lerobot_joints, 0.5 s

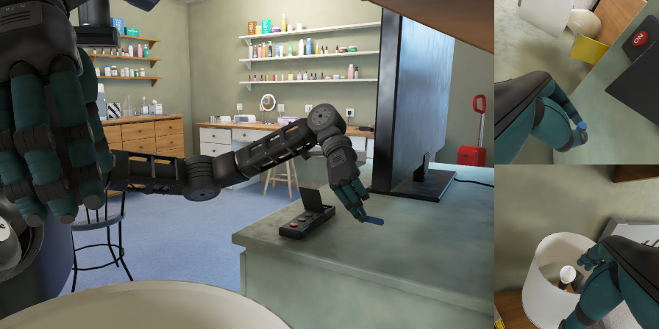R joints 46 136 24 140 -47 114 -50, 189 -321 245, 26 0 -97, 1 -100 0, 96, tips 15 -12 123, 21 106 124, 4 106 125, -13 107 122. L joints 72 19 -44 70 93 -87 -92, 636 38 54, 43 -30 -85, 56 83 0, 2, tips 15 -35 124, 16 -60 126, 7 -44 67, -10 -42 59. Torso joints 373. Camera 237 -620 308, 23 95 -20, 97 -24 -1
{"right_j1.pos": 45.6, "right_j2.pos": 136.3, "right_j3.pos": 24.0, "right_j4.pos": 140.4, "right_j5.pos": -46.9, "right_j6.pos": 114.0, "right_j7.pos": -50.1, "right_grip.pos": 100, "right_thumb_x.pos": 14.9, "right_thumb_y.pos": -12.0, "right_thumb_z.pos": 123.1, "right_index_x.pos": 21.1, "right_index_y.pos": 105.6, "right_index_z.pos": 124.2, "right_middle_x.pos": 3.9, "right_middle_y.pos": 106.3, "right_middle_z.pos": 125.3, "right_ring_x.pos": -12.5, "right_ring_y.pos": 106.7, "right_ring_z.pos": 121.6, "left_j1.pos": 71.7, "left_j2.pos": 19.3, "left_j3.pos": -44.4, "left_j4.pos": 69.8, "left_j5.pos": 93.5, "left_j6.pos": -86.6, "left_j7.pos": -92.1, "left_grip.pos": 2, "left_thumb_x.pos": 14.9, "left_thumb_y.pos": -34.8, "left_thumb_z.pos": 124.2, "left_index_x.pos": 16.0, "left_index_y.pos": -59.7, "left_index_z.pos": 125.8, "left_middle_x.pos": 6.8, "left_middle_y.pos": -44.3, "left_middle_z.pos": 66.9, "left_ring_x.pos": -10.0, "left_ring_y.pos": -41.7, "left_ring_z.pos": 59.0, "t1.pos": 372.9}

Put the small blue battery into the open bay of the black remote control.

{"right_j1.pos": 45.6, "right_j2.pos": 136.3, "right_j3.pos": 24.0, "right_j4.pos": 140.4, "right_j5.pos": -46.9, "right_j6.pos": 113.9, "right_j7.pos": -50.1, "right_grip.pos": 100, "right_thumb_x.pos": 14.9, "right_thumb_y.pos": -12.0, "right_thumb_z.pos": 123.1, "right_index_x.pos": 21.1, "right_index_y.pos": 105.6, "right_index_z.pos": 124.3, "right_middle_x.pos": 3.9, "right_middle_y.pos": 106.3, "right_middle_z.pos": 125.3, "right_ring_x.pos": -12.6, "right_ring_y.pos": 106.7, "right_ring_z.pos": 121.6, "left_j1.pos": 71.1, "left_j2.pos": 26.3, "left_j3.pos": -44.3, "left_j4.pos": 81.6, "left_j5.pos": 85.7, "left_j6.pos": -81.9, "left_j7.pos": -67.3, "left_grip.pos": 0, "left_thumb_x.pos": 15.1, "left_thumb_y.pos": -39.3, "left_thumb_z.pos": 122.9, "left_index_x.pos": 16.6, "left_index_y.pos": -55.3, "left_index_z.pos": 124.6, "left_middle_x.pos": 6.7, "left_middle_y.pos": -44.4, "left_middle_z.pos": 67.4, "left_ring_x.pos": -10.0, "left_ring_y.pos": -41.7, "left_ring_z.pos": 60.0, "t1.pos": 372.9}
